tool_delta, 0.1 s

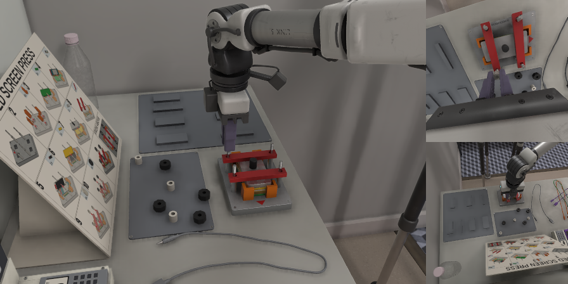R 30 429 621, 0 100 0, 16 0 -99, 13. Base. Camera 1268, 0 57 82, 100 0 0

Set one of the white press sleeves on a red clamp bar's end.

R500500513500500500494 B500500500
